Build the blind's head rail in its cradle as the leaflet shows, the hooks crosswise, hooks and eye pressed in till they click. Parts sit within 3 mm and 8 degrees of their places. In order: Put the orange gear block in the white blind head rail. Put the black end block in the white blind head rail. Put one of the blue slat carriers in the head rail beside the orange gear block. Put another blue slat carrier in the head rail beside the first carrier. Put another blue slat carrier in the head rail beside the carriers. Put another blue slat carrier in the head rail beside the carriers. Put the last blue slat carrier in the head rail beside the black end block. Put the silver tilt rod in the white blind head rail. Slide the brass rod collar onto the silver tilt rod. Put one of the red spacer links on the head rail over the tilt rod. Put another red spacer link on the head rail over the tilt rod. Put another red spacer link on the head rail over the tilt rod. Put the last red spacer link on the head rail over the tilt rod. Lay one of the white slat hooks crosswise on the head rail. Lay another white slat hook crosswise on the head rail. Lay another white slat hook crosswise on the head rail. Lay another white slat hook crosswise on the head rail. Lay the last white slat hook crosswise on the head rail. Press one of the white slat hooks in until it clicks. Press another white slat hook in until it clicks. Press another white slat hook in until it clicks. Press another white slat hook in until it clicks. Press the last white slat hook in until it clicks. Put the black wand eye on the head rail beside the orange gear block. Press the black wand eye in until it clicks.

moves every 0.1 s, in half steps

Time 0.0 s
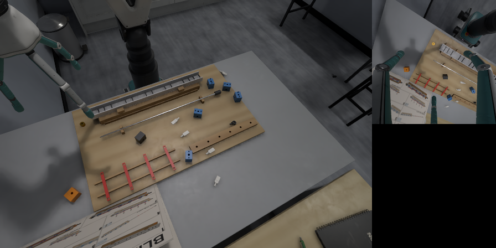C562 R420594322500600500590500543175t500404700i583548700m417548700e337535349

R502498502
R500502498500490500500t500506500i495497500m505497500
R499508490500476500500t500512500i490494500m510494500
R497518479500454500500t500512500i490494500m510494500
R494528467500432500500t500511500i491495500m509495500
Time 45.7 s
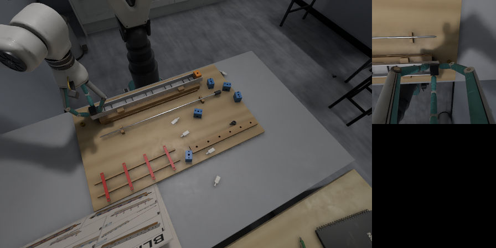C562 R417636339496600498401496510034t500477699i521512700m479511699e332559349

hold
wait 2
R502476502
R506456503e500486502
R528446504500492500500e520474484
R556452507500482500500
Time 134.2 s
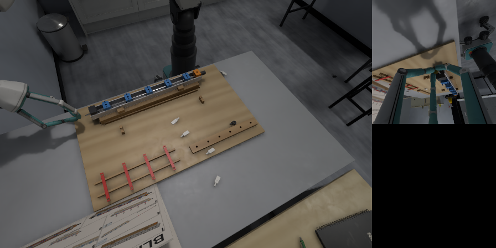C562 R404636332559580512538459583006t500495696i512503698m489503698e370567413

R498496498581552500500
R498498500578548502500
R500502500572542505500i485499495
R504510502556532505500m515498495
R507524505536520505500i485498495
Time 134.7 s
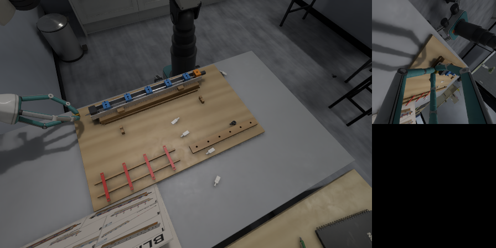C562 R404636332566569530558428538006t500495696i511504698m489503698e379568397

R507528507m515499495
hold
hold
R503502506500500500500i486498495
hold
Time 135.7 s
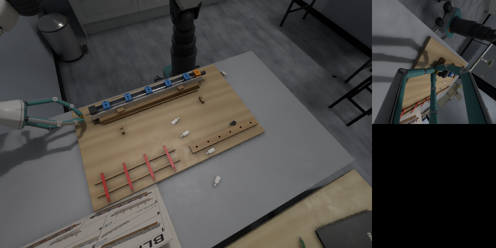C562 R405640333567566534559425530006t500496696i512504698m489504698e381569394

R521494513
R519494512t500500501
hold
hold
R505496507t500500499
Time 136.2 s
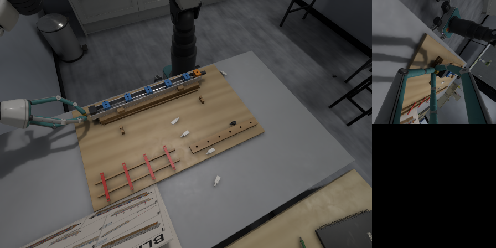C562 R408640334567565535558424530006t500495697i512504698m489504698e380569395

hold
hold
hold
R503496506
R505496507500500498500
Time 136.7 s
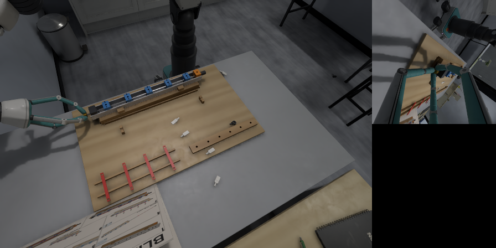C562 R408640334567565535558424530006t500495696i512504698m489504698e380569395

hold
hold
Rt500500501
hold
hold
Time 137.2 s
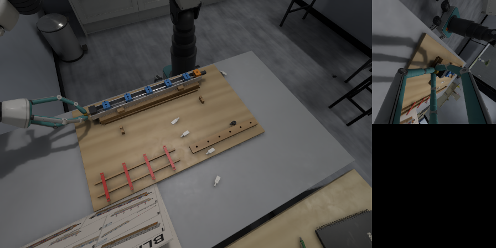C562 R409640335568564535557423530007t500495697i512504698m489504698e380569396

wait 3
R503496506
hold
hold
Rm515499495
hold
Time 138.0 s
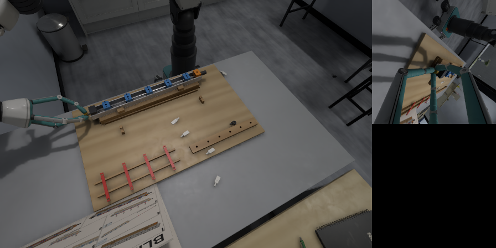C562 R409640335568564535557423530007t500495697i512504698m489504698e380569396

hold
Rt500497499i491499497m509499497
hold
hold
Rt500496500
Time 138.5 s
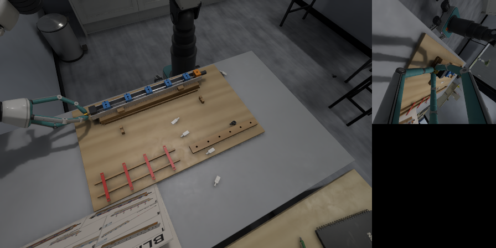C562 R409640335568564535557423530009t500492696i512504699m489504698e380569396

Rt500495500
Rt500495501i492499498m508499498
hold
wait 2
R507496507
R511496509
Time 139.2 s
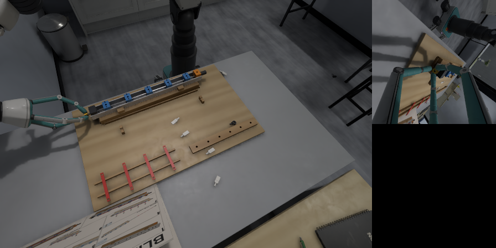C562 R409640335568564535557423530013t500486697i512504699m489504698e380569396

hold
hold
hold
hold
hold
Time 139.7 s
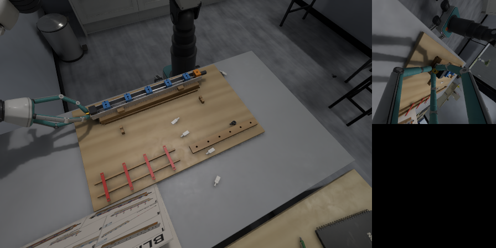C562 R410640335568564535557423530013t500486697i512504699m489504698e379569397

Rt500495500i504502500m496502500
Ri503502499m497502499
hold
Rt500499501i503502500m497502500
Rt500498501i501502501m498502501
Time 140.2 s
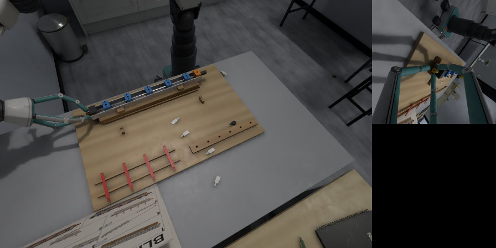C562 R410640335568564535557423530023t500481698i516507698m485507698e379569397

Rt500498502m499502502
Rt500498501i499501501
Rt500498501
Rm501501500
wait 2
R494488501
R486480496m500501500
R479474491
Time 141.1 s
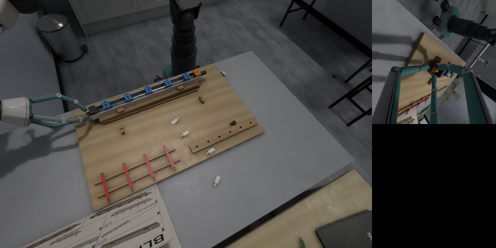C562 R409638335568564535557423530025t500478699i515508699m485509699e379569396

R479474491
R485480494
hold
hold
R501494506
hold
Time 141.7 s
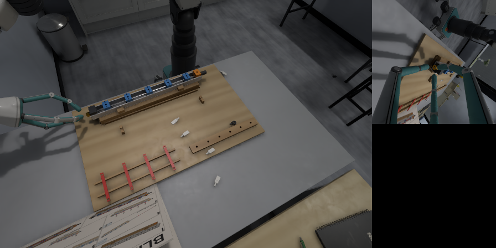C562 R406636333568564535557423530025t500478699i515508699m485509699e381569394

hold
R511476509494496499500t500499500i505503500m495502500
R524454515484488498500t500493500i509506500m490505500
R551432529466472496500t500490500i512508500m488507500
R577424544448454493500
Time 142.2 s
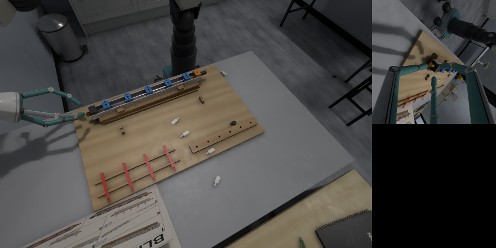C562 R408631335567566534555425538043t500471699i524514699m476514699e378567399

R600422555435440492500
R611426561430432493500e463504568
R617436563430426493500e475510553
R621446564432424493500e483512538
R627460567434420494500e491508525
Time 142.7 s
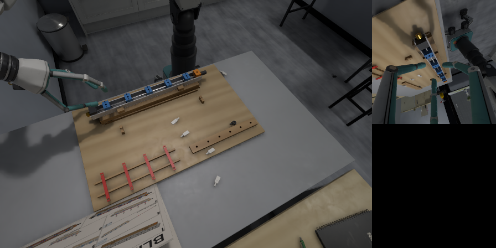C562 R428619345555578529524452584052t500468699i528517699m472517699e370567412

R628472569436420494500e494504513
R630484571440418496500
R632490571444416499500
R632490569445414501500
R634492571449412502500
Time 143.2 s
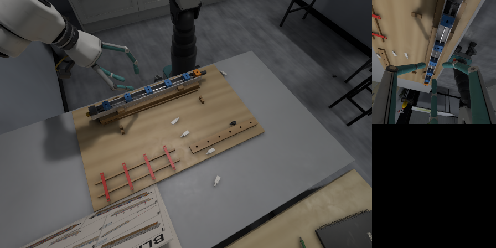C562 R453616357541589521471490595052t500468699i528517699m472517699e370566412

R634492571451410502500
R634494571455408504500
R632496571457406507500
R630502569461406509500e571450400
R628510569465406510500e588442394
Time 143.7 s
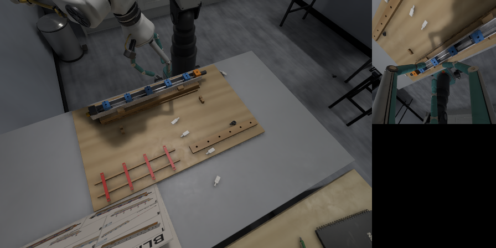C562 R478616369525596513420513559052t500468699i528517699m472517699e380560396

R626516569468404510500e609438389
R624528568470404512500e629440387
R621536566474404515500e649446390
R619546564476404515500e664452398
R611550561480408518500
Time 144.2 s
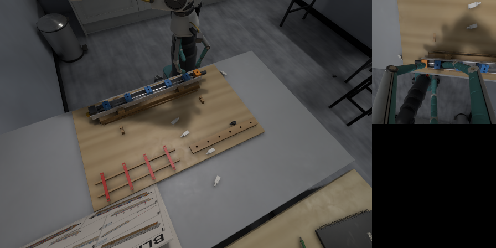C562 R501622381509599505401510495052t500468699i528517699m472517699e406547373

R594548552484420514500
R573540542490438513500
R545526528495462507500
hold
hold
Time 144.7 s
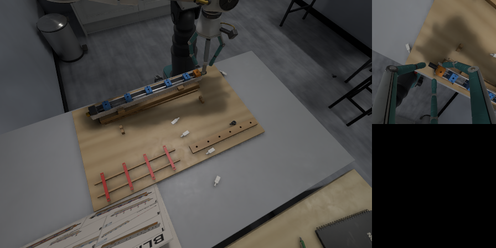C562 R515630388500600500410500456052t500468699i528517699m472517699e431544362

hold
hold
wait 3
R500498500
hold
hold
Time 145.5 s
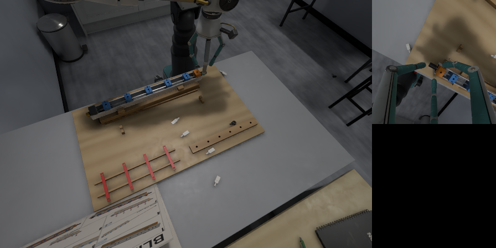C562 R514630388500600500410500456052t500468699i528517699m472517699e431544362

hold
hold
R502516502
R501532504
R501546504
R499548504500498500500
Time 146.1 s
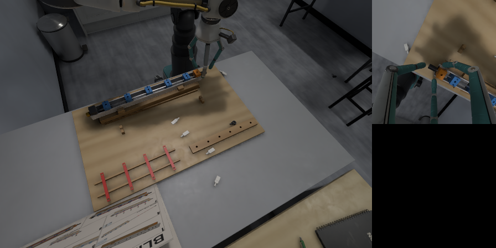C562 R515635388500600500410500456052t500468699i528517699m472517699e431546361

R498536504
R494520501
R490508497
R488502497
R488500497
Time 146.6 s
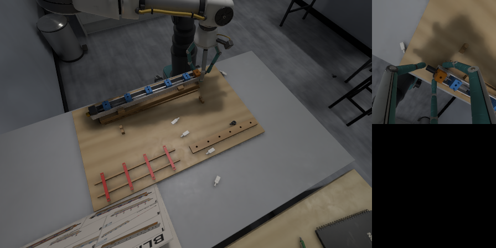C562 R513639387500600500411500455052t500468699i528517699m472517699e430549361

R488498497
hold
hold
hold
hold
R502480502e493484505
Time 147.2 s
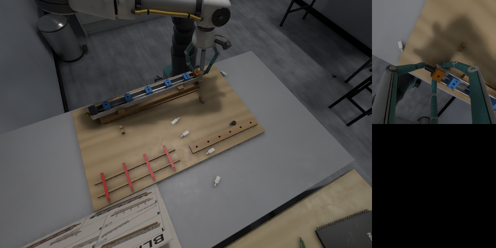C562 R512639386500600500411500455052t500468699i528517699m472517699e428549362

R503462504e493480505
R505448505e493472507
R505448505
R506460503
hold
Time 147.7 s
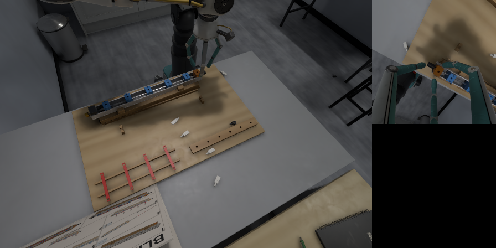C562 R512631387500600500411500455052t500468699i528517699m472517699e428545363

R501490504
hold
hold
R483494494500516500500t500505500i495497500m504497500
R462488483500534498500t500511500i491494500m509494500
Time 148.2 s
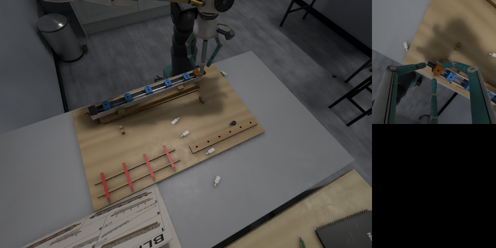C562 R511630386500600500409500458047t500471699i526515699m474515699e428544363

R434482467502558496500t500512500i490494500m510494500
R411478456503574494500t500512500i490494500m510494500
R396478448505586495500t500512500i490494500m510494500
R388480445507594495500t500501500i498499500m502499500
R384482445508596497500t500505498i492496497m508496497
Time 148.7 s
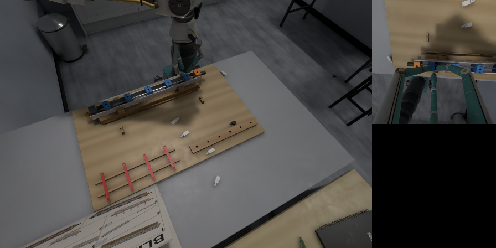C562 R493626377505600502401505509017t500485699i513508699m487507699e404549374

R384486443508598497500t500503500i497498500m503498500
R384490443508596497500t500503500i497498500m503498500
R384494443510598497500t500504499i495497499m505497499
R384496443510596499500t500499500i501501500m499501500
R382498443512596500500t500503499i496498499m504498499
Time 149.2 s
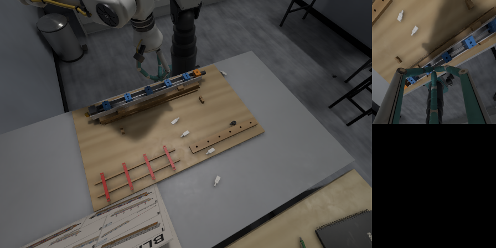C562 R471625366510599505427504569006t500490698i508505698m492505698e383558392

R383500441512596500500t500499502i502501502m498501502
R382502443514596500500t500501500i498499500m502499500
R382502443514596500500t500505499i493496498m507496498
R382502443516596502500t500499500i501501500m499501500
R382502443516596502500t500498501i503502501m497502501e473528551
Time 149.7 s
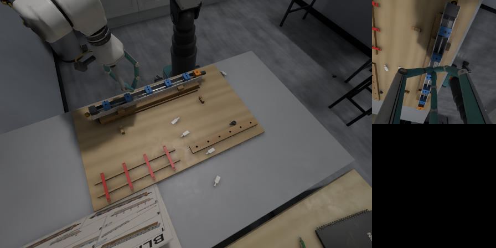C562 R448626354515599507484495599002t500492699i506504698m494504698e372565408

R383504441518596502500e481524542
R384508443518596502500e486522532
R385510441520596503500e491512523
R386514443520596503500e496508516
R386518443522594505500e499504506
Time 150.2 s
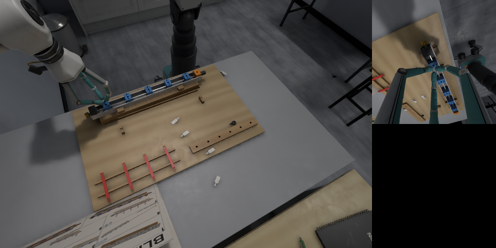C562 R425628343520598510547482586007t500490699i508505699m492505699e369568414

R388522445522592505500
R394524448522588505500
R411522456518574504500
R432518467514558504500
R458510481508536503500
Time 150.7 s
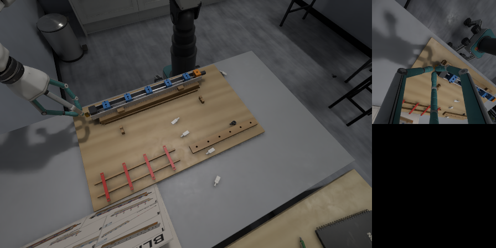C562 R407633333524596512584474548007t500490699i508505699m492505699e370568413

hold
hold
hold
hold
R505514507
R511528509
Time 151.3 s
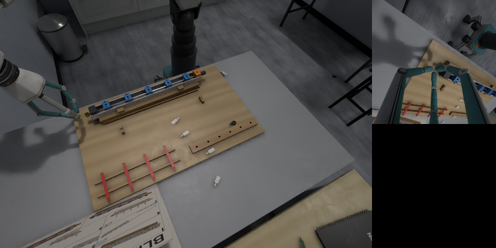C562 R405633333523597511586474543007t500490699i508505699m492505699e370568413

R513536512
R515530512
R515518512
R517508510
R513500508
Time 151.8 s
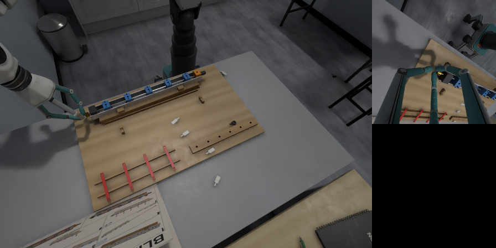C562 R407639334523597511586474543007t500490699i508505699m492505699e369568414

R509498505
hold
hold
hold
hold
